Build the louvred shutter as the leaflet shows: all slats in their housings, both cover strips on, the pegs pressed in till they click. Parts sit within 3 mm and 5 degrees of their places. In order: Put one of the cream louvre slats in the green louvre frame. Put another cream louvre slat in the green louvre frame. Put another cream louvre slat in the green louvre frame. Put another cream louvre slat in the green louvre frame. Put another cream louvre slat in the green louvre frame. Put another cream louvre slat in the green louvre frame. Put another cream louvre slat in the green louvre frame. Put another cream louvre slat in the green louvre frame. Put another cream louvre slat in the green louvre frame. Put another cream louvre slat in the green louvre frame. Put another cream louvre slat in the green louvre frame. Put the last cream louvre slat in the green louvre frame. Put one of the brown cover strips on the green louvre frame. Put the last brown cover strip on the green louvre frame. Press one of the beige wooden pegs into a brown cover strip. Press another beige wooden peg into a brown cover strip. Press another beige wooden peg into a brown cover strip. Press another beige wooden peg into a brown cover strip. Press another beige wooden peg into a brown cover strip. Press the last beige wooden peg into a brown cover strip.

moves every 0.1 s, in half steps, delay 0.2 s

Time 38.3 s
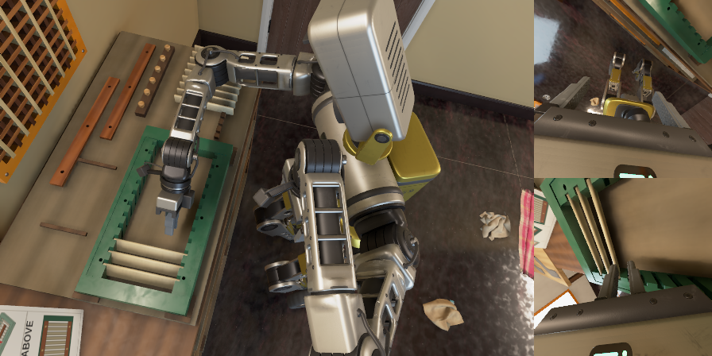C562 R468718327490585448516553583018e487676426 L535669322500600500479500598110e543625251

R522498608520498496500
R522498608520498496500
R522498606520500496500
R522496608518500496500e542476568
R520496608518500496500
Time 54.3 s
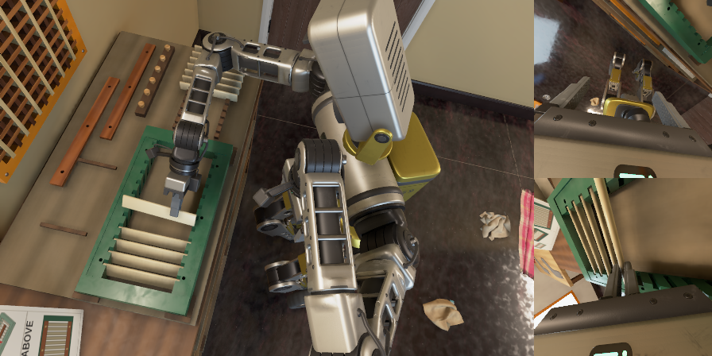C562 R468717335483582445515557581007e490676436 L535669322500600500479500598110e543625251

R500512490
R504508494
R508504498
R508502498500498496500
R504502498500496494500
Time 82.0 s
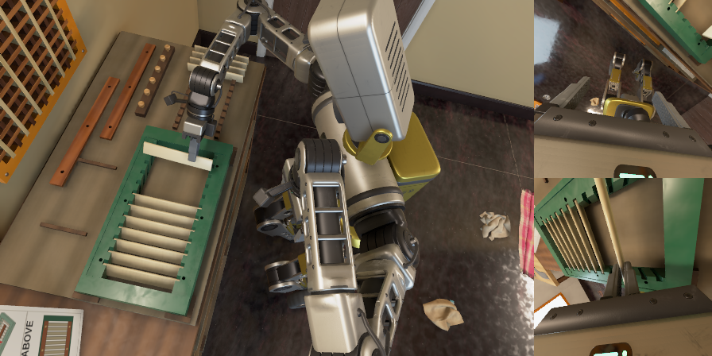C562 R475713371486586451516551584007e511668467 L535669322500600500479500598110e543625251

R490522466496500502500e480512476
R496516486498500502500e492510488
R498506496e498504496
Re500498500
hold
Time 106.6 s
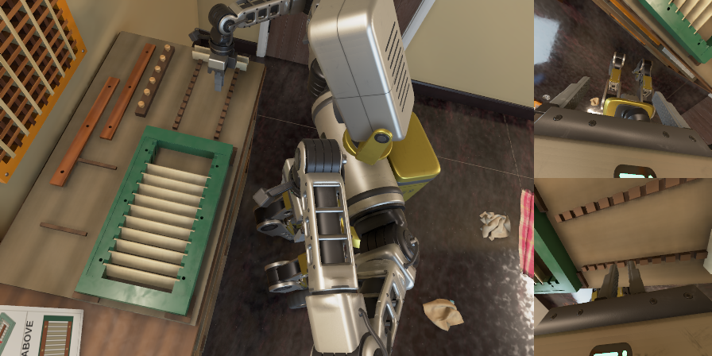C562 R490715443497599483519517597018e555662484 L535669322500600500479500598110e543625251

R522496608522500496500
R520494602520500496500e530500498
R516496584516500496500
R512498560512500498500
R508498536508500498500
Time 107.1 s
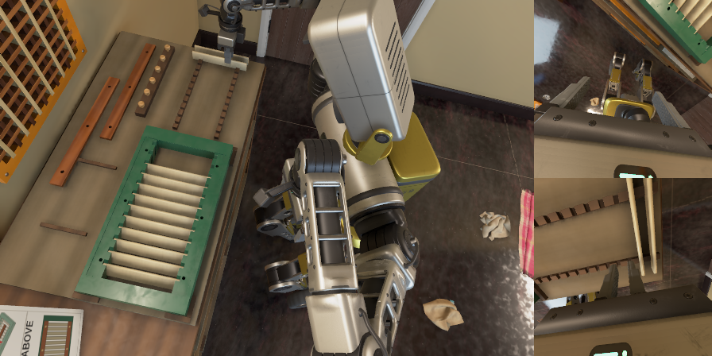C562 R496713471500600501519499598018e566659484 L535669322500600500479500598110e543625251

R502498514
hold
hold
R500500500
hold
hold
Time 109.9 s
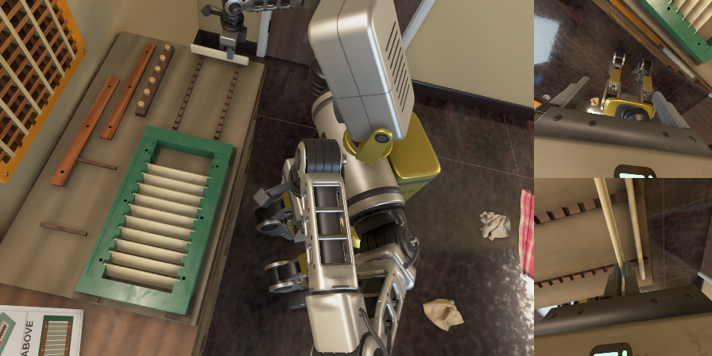C562 R497715475500600505519495598007e568659484 L535669322500600500479500598110e543625251

R476500384476500506500
R476502382474500506500
R476502382474500508500
R474504382474502508500
R474504382476502506500
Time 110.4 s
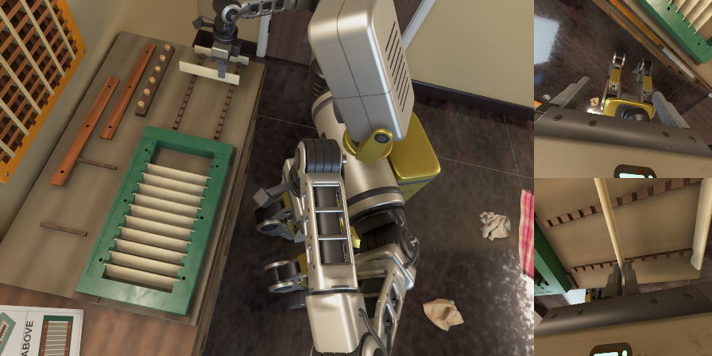C562 R491712446495599485519516597007e560660484 L535669322500600500479500598110e543625251

R474502382476500506500
R476500384474500508500
R476502384474500508500
R476502384476502508500
R474502384476502508500
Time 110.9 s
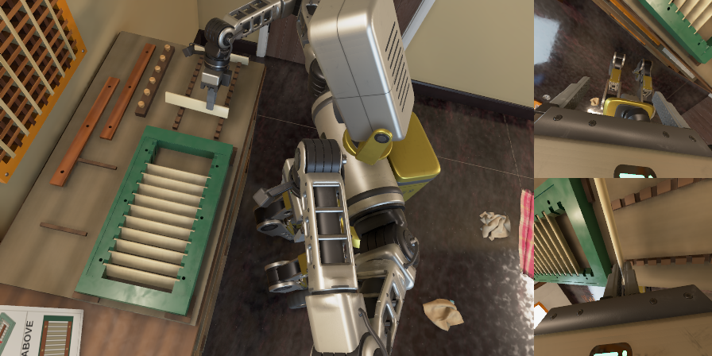C562 R484712415489592463518538591007e546662483 L535669322500600500479500598110e543625251

R476506390476500508500
R478512400480500506500e434512474
R484518428486500504500e448506476
R488522458
R494516484
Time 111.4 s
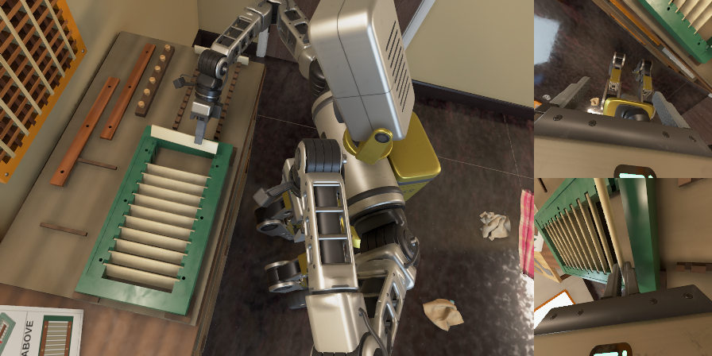C562 R478714386484583446516556581007e527666477 L535669322500600500479500598110e543624251

R498506496
hold
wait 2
R498508496
R498514490
R498516490
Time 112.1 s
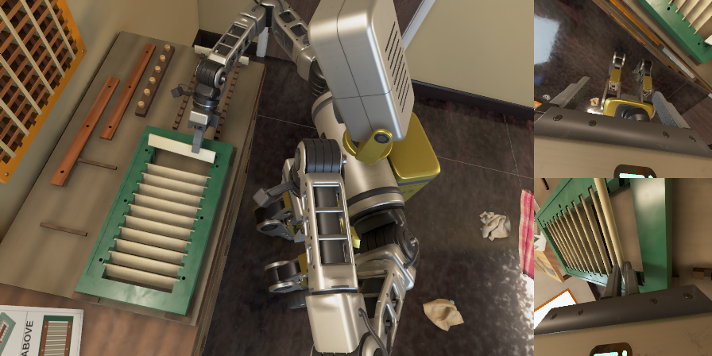C562 R477717382484582445515557581007e523667475 L535669322500600500479500598110e543625251

R498512492
R504506494
R508504496
R508502498498498498500
R502502498498496494500
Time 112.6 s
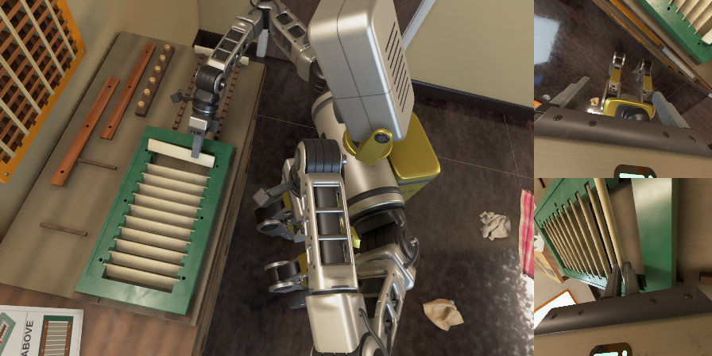C562 R477720380484582445515557581007e520668474 L535669322500600500479500598110e543625251

R500504496500496492500
R500508494500496494500
R498516490
R496522486
R496526484
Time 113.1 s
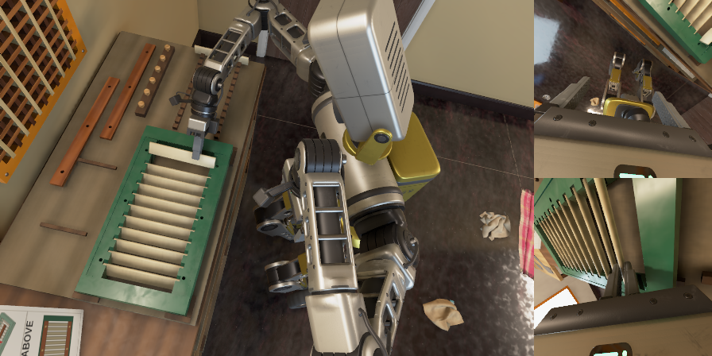C562 R478721379488582444515557581007e519668473 L535669322500600500479500598110e543625251

R496526484
R496520488
R498512492
R500506496
hold
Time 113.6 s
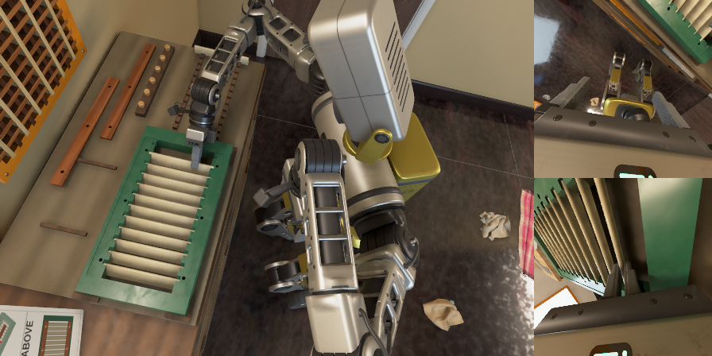C562 R477727375489582444515558580007e515671470 L535669322500600500479500598110e543625251

hold
R500502500500500500511
hold
hold
hold
R500490506
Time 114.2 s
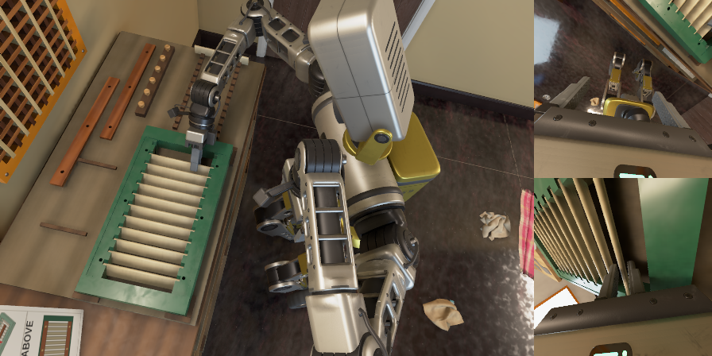C562 R477728375489582444516557580018e515671469 L535669322500600500479500598110e543625251

R502472518
R508456542502500500500
R512450566506500498500
R518460586512500498500
R520478598516500496500
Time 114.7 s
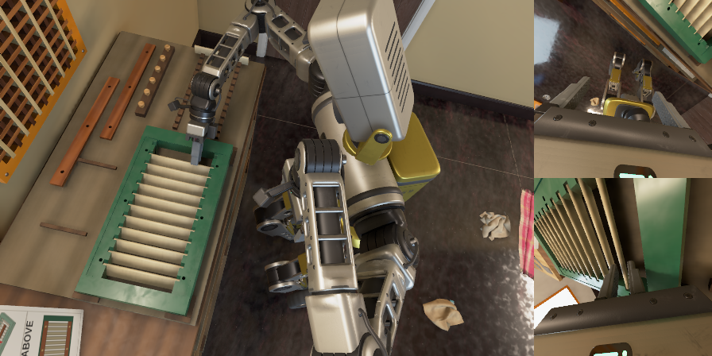C562 R477723379489582444516557581018e519669472 L535669322500600500479500598110e543625251

R522490606520498496500
R522494610520500496500
R522496610520500496500
R522496610522500494500
R522496612522500494500
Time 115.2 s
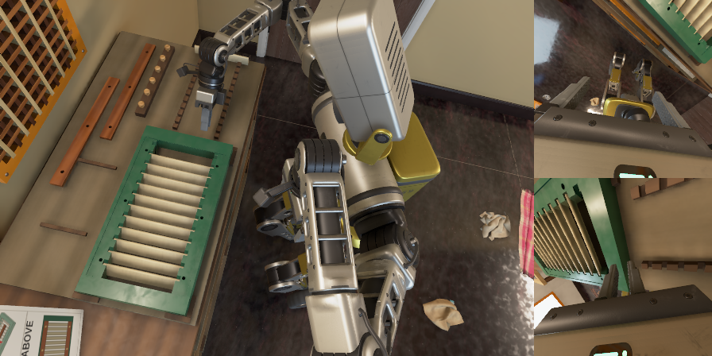C562 R483716405491590457517544588018e538664481 L535669322500600500479500598110e543625251

R522496612522500496500
R522496612522500496500e554498506
R520496612522500496500
R520494610520500496500
R522494610520500494500
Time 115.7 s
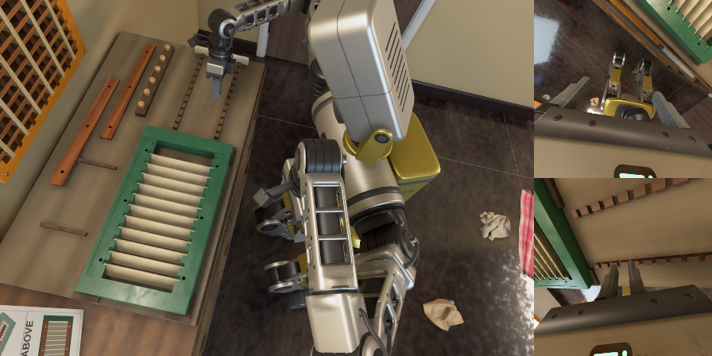C562 R489715435494597475518526595018e555661484 L535669322500600500479500598110e543625251

R522494610522500494500
R522494610522500496500e536498498
R522494606520500496500
R520494600520500496500
R516496584518500496500
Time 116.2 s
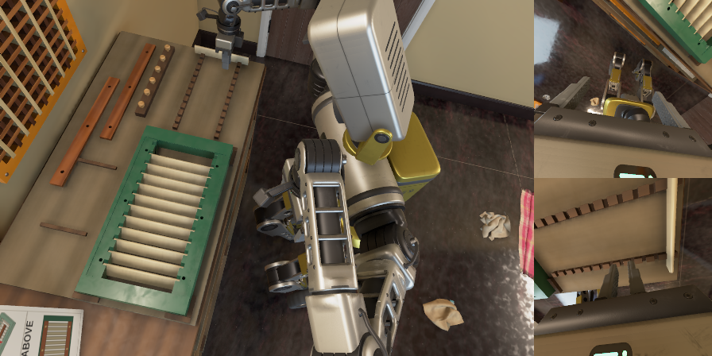C562 R495713465498600493519507598018e566660484 L535669322500600500479500598110e543625251

R512496560512500498500
R508498536508500500500
hold
hold
hold
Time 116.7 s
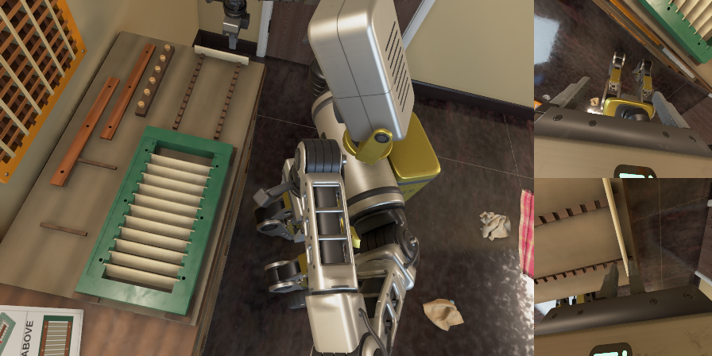C562 R499712484501600506519494598018e571658483 L535669322500600500479500598110e543625251

hold
R500500500
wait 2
R500514500
R500532502
R500546502
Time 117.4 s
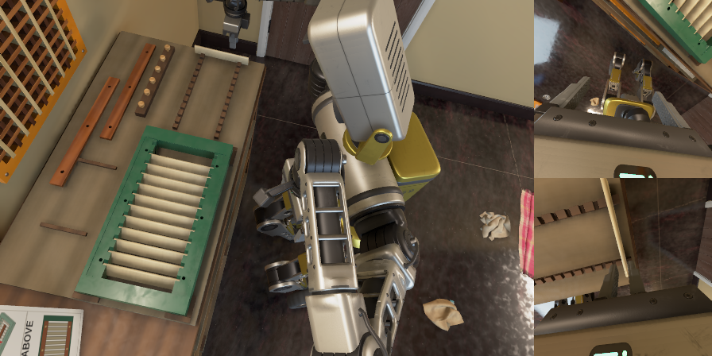C562 R499712484500600506519494598018e571658483 L535669322500600500479500598110e543625251

R500550502e494504500
R500542502e494510502
R500530502
R498520500500500500500
R502514500
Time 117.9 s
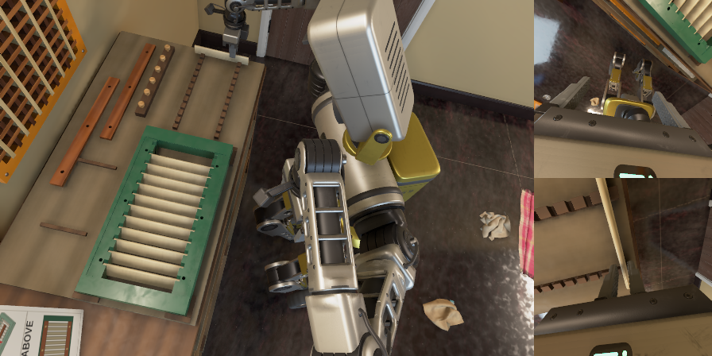C562 R499723485501600506519494598018e570659483 L535669322500600500479500598110e543625251

hold
hold
R500498500500500500482
hold
hold
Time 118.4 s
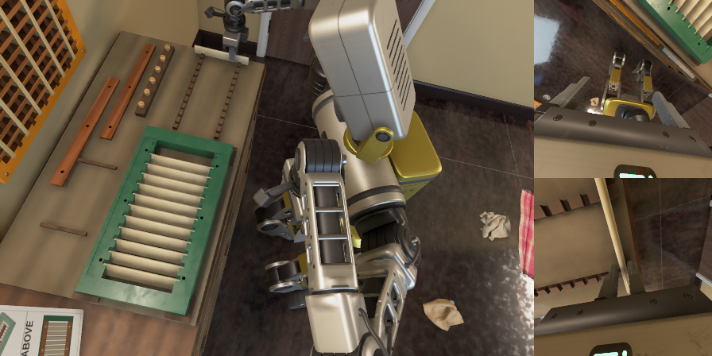C562 R499726485501600506519494598018e569659483 L535669322500600500479500598110e543624250

hold
R500496500
R500476498
R498452494
R494432476496500502500
R490426452492500502500
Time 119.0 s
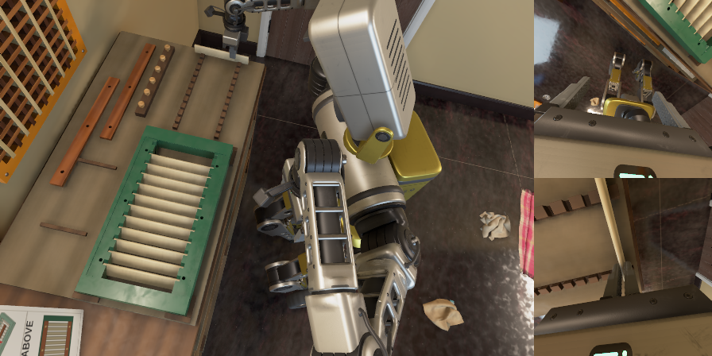C562 R499724485501600506519494598007e570659483 L535669322500600500479500598110e543624250

R484450422486500504500
R478484398478500506500e476512502
R476500388474500506500e476518504
R476504384474500506500
R476502384476502506500
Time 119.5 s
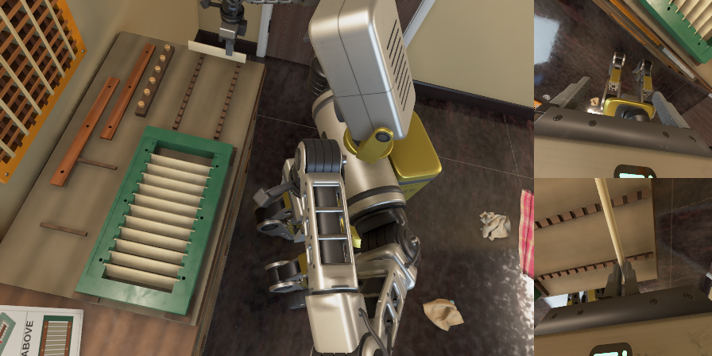C562 R495710469498600496519504598007e567659484 L535669322500600500479500598110e543624251

R476504384476502506500
R476504384474500508500
R476504384474500508500
R476502384474500508500
R476502384474500506500
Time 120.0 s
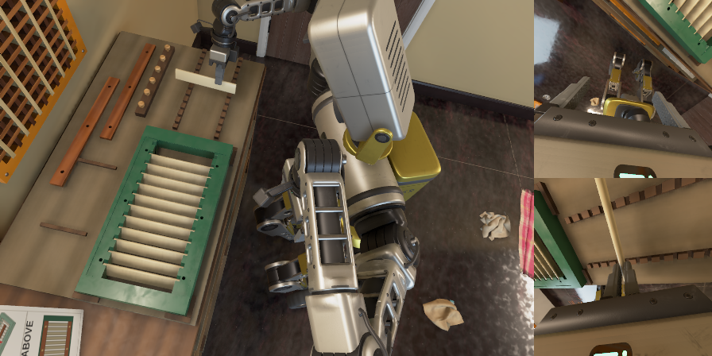C562 R489711438492596474518527595007e558661484 L535669322500600500479500598110e543624251

R476502386474502506500
R474502388476502508500
R476506392478500508500
R480512402480500506500
R484520430486500504500
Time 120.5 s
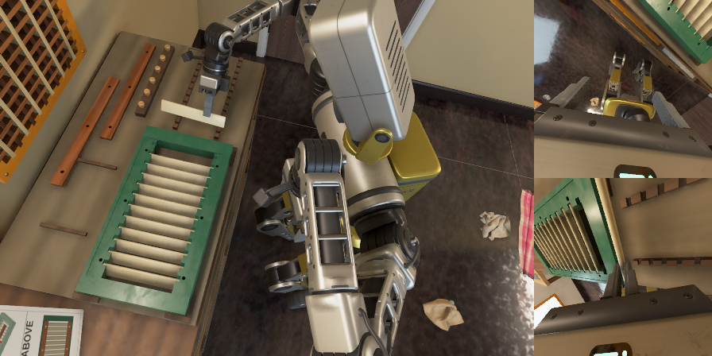C562 R482711407486587453517548586007e543663482 L535669322500600500479500598110e543624251

R490524460
R496516484
R498506496
hold
hold
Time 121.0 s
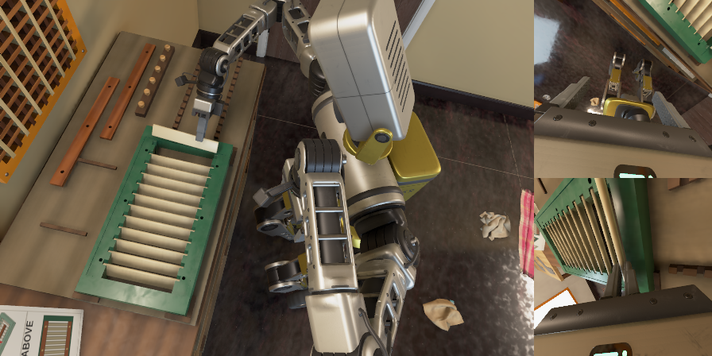C562 R479715391484582445515557581007e531665479 L535669322500600500479500598110e543624251

R500500500
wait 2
R498506494498500500500
R498514490
R498516490
R500514492
R504508494
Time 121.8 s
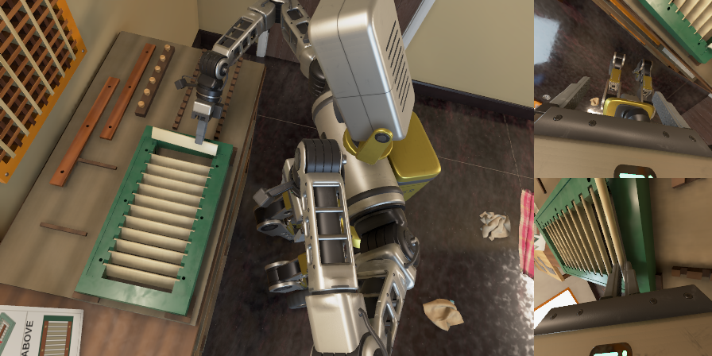C562 R479717390484581444515558580007e530666479 L535669322500600500479500598110e543624251

R510502496
R508500498500498498500
R502502498498496496500
R500506496498494492500
R500506496500496492500
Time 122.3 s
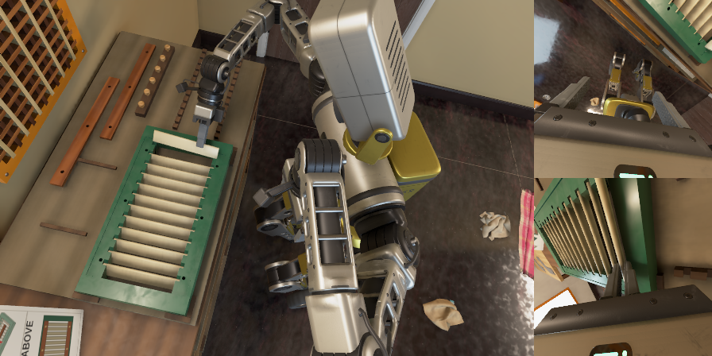C562 R480719388485581444515558580007e529666478 L535669322500600500479500598110e543624251

R498506494506498496500
R496506494510498496500
R496504494512500496500
R498502494512500498500
R500500496508500500500
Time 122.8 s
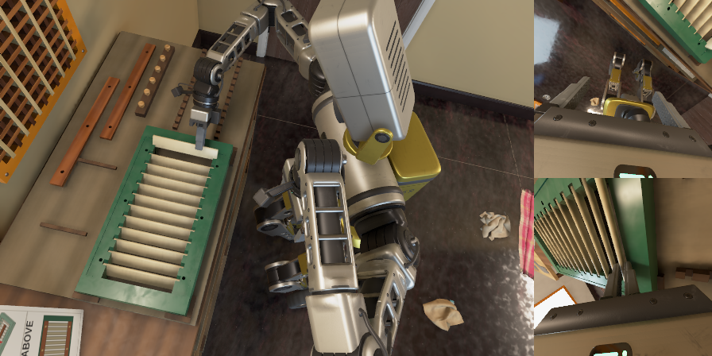C562 R479720387491584447516554583007e525667476 L535669322500600500479500598110e543624251

hold
hold
R500500502500500500510
R500498504500500500507
R500496504
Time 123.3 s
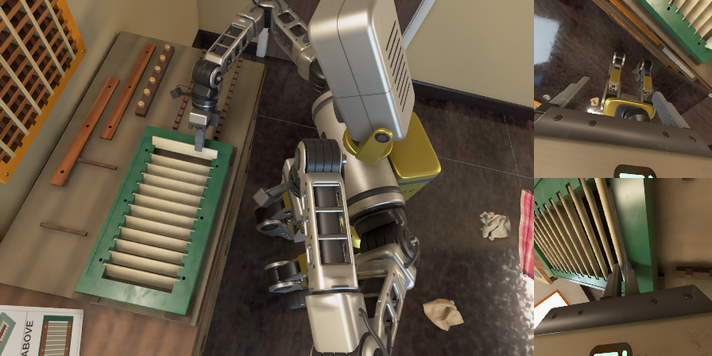C562 R479721387491587451516549585007e522667474 L535669322500600500479500598110e543624251

R500494504
R502492506
R502488510
R504474518
R506462528500502500504
